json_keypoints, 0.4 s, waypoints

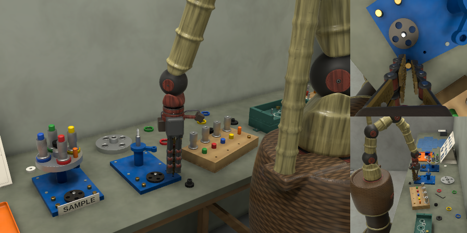R 346 291 51, -1 0 -100, 95 -30 -1, 10. Base. Camera -548 717 618, 84 -40 -37, -43 -90 1
{"arm": {"points": [346.5, 291.9, 171.3, 331.3, 295.9, 51.4, 359.9, 286.8, 51.2]}, "base": [0.0, 0.0, 0.000]}

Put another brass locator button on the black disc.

{"arm": {"points": [344.9, 290.3, 160.4, 334.5, 292.9, 40.4, 353.5, 286.8, 40.3]}}
